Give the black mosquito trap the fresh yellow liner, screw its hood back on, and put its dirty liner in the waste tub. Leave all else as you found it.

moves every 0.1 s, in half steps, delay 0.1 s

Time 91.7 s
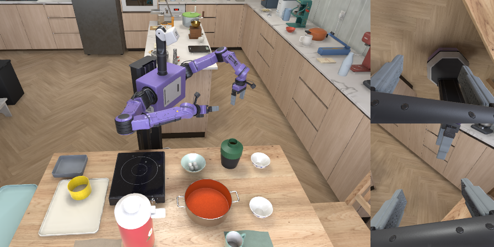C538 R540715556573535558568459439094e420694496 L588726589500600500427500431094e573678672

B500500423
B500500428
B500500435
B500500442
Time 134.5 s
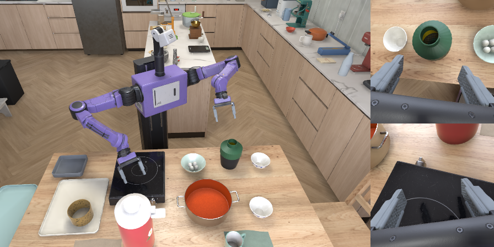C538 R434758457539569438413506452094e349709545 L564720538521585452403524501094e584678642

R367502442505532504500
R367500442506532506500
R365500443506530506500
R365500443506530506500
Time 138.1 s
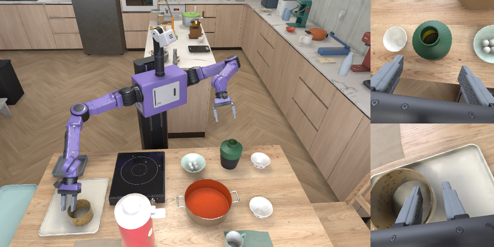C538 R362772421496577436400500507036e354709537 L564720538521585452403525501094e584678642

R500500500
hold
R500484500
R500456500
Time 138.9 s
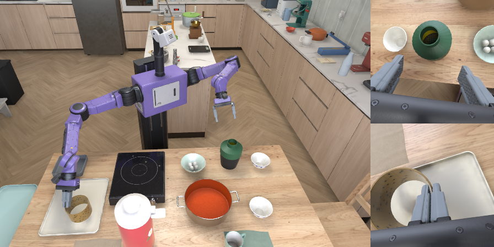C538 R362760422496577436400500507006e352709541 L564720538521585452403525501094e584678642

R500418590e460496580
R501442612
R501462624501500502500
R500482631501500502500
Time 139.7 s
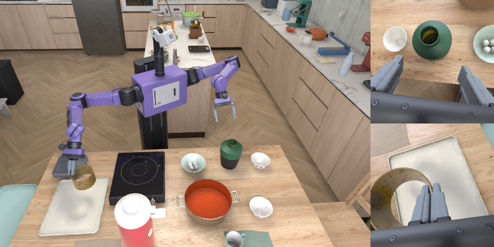C538 R362744459493576436400498508006e341710577 L564720538521585452403525501094e584678642

R502502570503500501500
R503502537
hold
hold
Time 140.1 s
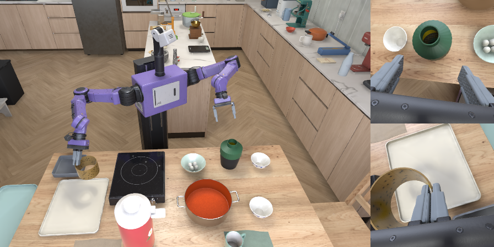C538 R363744471492577436400497508006e342710585 L564720538521585452403525501094e584678642

hold
hold
B500500495
B500500483
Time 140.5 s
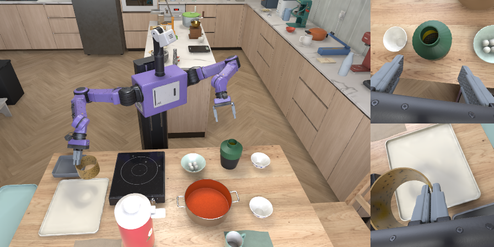C538 R362744471492577437400497509006e341710585 L564720538521585451403525501094e584678642

R498500501 L499500498 B500500464
R497502502 B500500447
R495502503 L496498497 B500500435
B500500431
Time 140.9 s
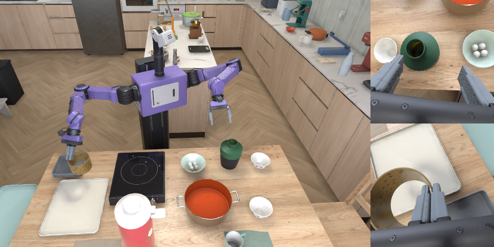C538 R343745484484577438402497521006e337710601 L551720524514585449404524514094e585678625

L497500499 B500500433
L500500500 B500500441
B500500455
L503500501 B500500473
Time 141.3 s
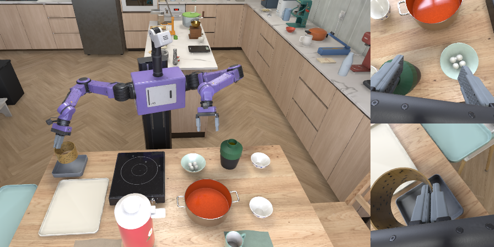C538 R320745506474577442407497537006e335710621 L532720510506585448408525529094e583678603

R502498499 L504500503
R503498498
hold
hold
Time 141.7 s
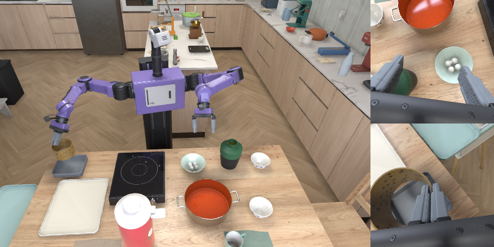C538 R319745508473577442408497539006e335710623 L531720509505585447408525531094e582678601

hold
hold
hold
hold
R503530498
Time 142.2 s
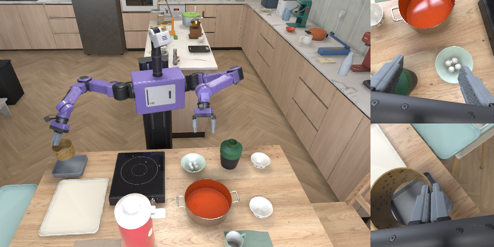C538 R319745508473577442408497539006e335710623 L531720509505585447408525531094e582678602

R504562495
R506596494
R506608494499500503500
R505606497
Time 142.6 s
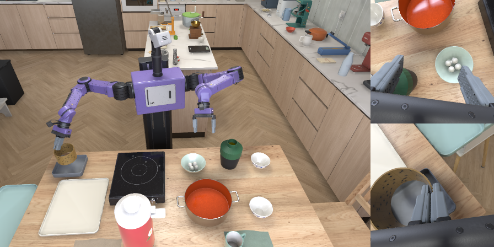C538 R319758507473577442408497539006e334713622 L531720509505585447408525531094e582678602

R503592498
R501568502
R501546502
R501524502
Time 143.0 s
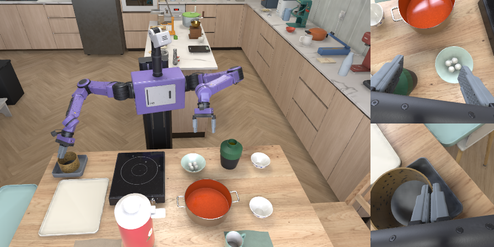C538 R320771506472576442408496539006e334716621 L531720509505585447408525531094e582678601

hold
R500502500
hold
hold
R500502500500500500535
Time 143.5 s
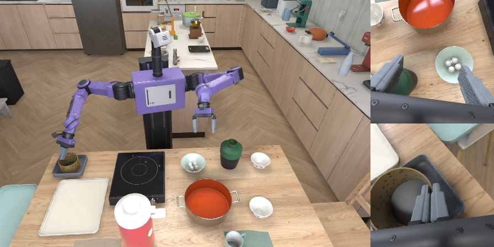C538 R320772506472576442408496539006e334716621 L531720509505585447408525531094e582678601

hold
hold
hold
R500486500
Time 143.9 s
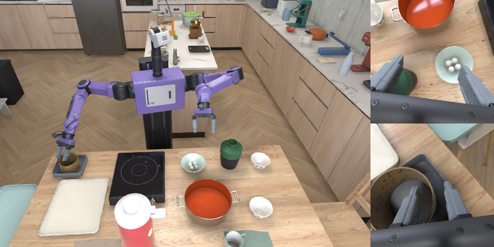C538 R320773506472577442408496539041e334716621 L531720509505585447408525531094e582678601

R500464500
R498436501
R500412500
R500398500e499474507
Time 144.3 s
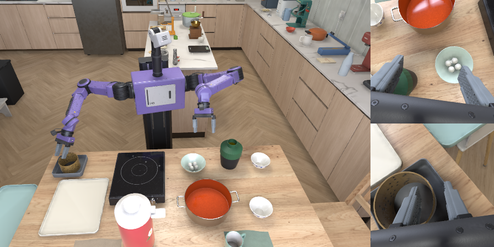C538 R320764506472576442408496539041e334714622 L531720509505585447408525531094e582678601

R500394500e498472501
R500404500
R500422500
R500448500
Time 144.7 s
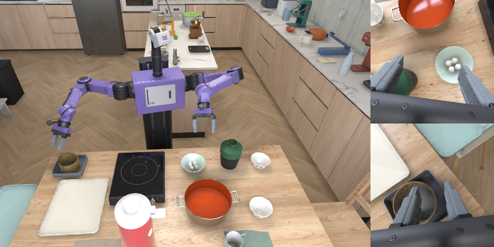C538 R320747507472576442408496539041e334710622 L531720509505585447408525531094e582678601

R500472500
hold
hold
hold
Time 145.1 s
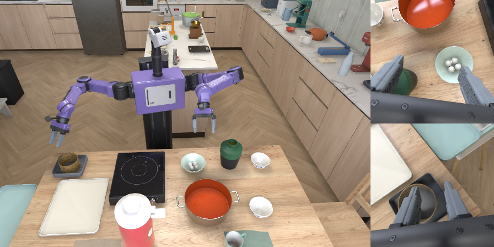C538 R320744507472577442408496539041e334710622 L531720509505585447408525531094e582678601

hold
hold
hold
hold
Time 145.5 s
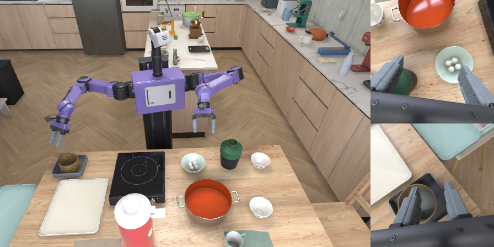C538 R320744507472576442408496539041e334710622 L531720509505585447408525531094e582678601

hold
hold
hold
hold
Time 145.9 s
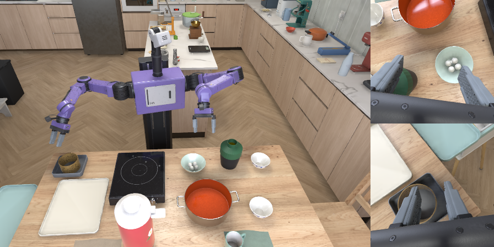C538 R320744507472576442408496539041e334710622 L531720509505585447408525531094e582678601

done
